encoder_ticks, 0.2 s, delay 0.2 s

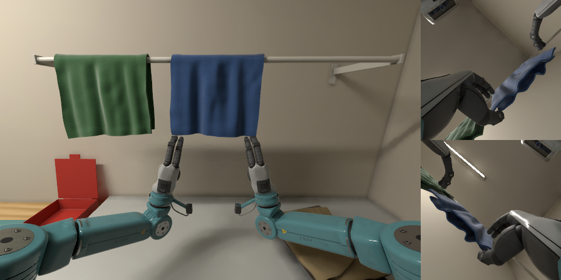R joints 96 20 -113 63 -82 -96 137, 669 -114 1197, 77 13 63, -64 16 75, 44, tips 15 18 124, 21 76 125, 4 77 126. L joints 95 18 -110 62 -84 -94 136, 666 94 1198, 76 -14 63, 65 16 -75, 44, tips 15 -17 124, 21 -76 126, 4 -77 126. Torso joints 243. Base. Head 0 15. Camera 188 0 1347, 97 0 -26, 0 -100 0
3145,2276,757,2760,1120,953,3607,44,15,18,124,21,76,125,4,77,126,3127,2256,794,2752,1091,973,3591,44,15,-17,124,21,-76,126,4,-77,126,243,0,0,2048,2048,2219

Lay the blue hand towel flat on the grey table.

3168,2271,774,2735,1131,989,3624,44,15,18,125,21,76,125,4,76,125,3150,2246,810,2729,1103,1008,3608,44,15,-18,124,21,-76,125,4,-76,125,243,0,0,2048,2048,2220
